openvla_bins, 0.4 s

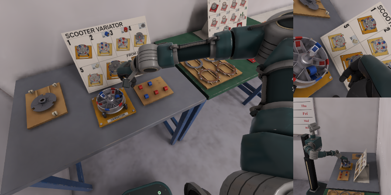R -85 -67 599, 1 47 88, -83 -48 27, 17, tips 15 24 124, 15 69 125, 7 43 74, -10 40 66, -21 39 60. Base. Camera 554, 0 -61 -80

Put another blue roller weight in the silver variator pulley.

151 118 138 147 101 80 46 128 128 128 128 128 128 128 128 128 128 128 128 128 128 128 128 128 128
